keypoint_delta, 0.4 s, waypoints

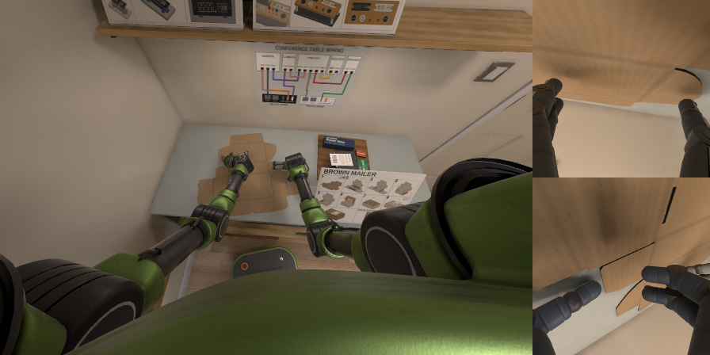R 74 874 528, -51 76 39, -86 -49 -17, 40, tips 0 -29 129, 12 28 131, -12 28 131. L -182 861 598, -4 67 74, -99 6 -11, 126, tips 0 76 145, 12 -73 147, -12 -74 147. Base. Camera 892, 0 89 47, 100 0 0

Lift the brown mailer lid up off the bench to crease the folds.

R469507495497501499491494495t500500501i500500500m500500500 L500500500499501499499501501t500500500i500499499 B500500500
